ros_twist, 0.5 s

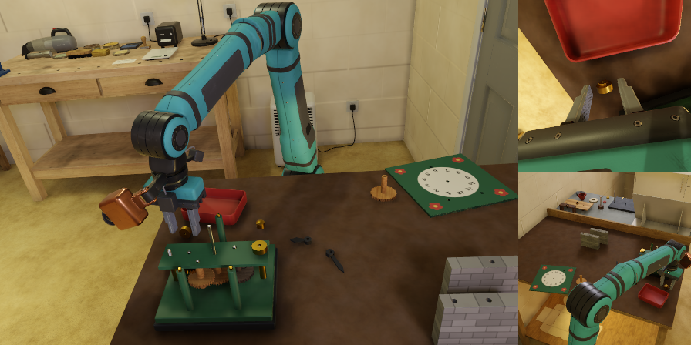R 703 -176 926, -3 -1 -100, 7 100 -1, 42. Base. Camera 1335 164 1453, -83 -21 -51, -19 98 -10

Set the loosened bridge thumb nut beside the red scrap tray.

twist: {linear: {x: 0.001, y: 0.001, z: -0.005}, angular: {x: 0.00, y: 0.00, z: 0.00}}
gripper: {position: 0.042}
cmd_vel: {linear: {x: 0.000, y: 0.000}, angular: {z: 0.000}}
